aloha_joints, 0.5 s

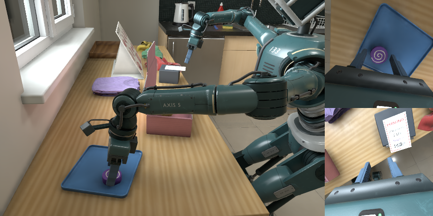R joints 130 59 -119 112 -81 79 -130, 458 -277 152, 24 0 -97, -1 -100 0, 50. L joints 105 60 -118 65 98 -66 23, 560 513 35, 23 7 -97, 34 -94 2, 66. Torso joints 258. Base. Camera 332 1013 488, 17 -88 -43, -98 -21 4
[1.827, 1.051, -2.057, 1.135, 1.717, -1.160, 0.406, 0.60, 2.262, 1.027, -2.085, 1.956, -1.410, 1.373, -2.277, 0.45, 0.258, 0.000, 0.000, 0.000]

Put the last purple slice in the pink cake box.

[1.781, 1.042, -2.052, 1.121, 1.718, -1.120, 0.406, 0.60, 2.261, 1.025, -2.085, 1.955, -1.409, 1.373, -2.277, 0.45, 0.258, 0.000, 0.000, 0.000]
